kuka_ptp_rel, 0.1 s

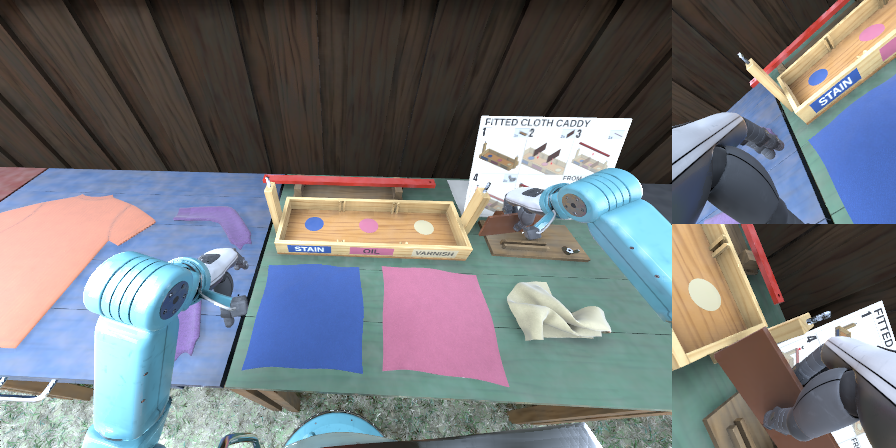R joints 19 55 -4 107 35 -74 5, 503 -475 935, 4 -34 -94, 100 9 0, 2, tips 15 38 125, 21 55 126, 4 54 125. L joints 14 10 -20 144 -1 -114 22, 376 169 939, -3 0 -100, -100 0 3, 96, tips 15 12 123, 21 -106 124, 4 -106 125. Torso joints 316. Base. Head -5 48. Camera 144 -6 1370, 67 -5 -74, -8 -100 0

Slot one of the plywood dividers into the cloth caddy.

R: PTP_REL {A1 1.58, A2 -0.07, A3 -1.31, A4 3.09, A5 1.72, A6 -2.03, A7 -0.77}
R: GRIP(0.0)
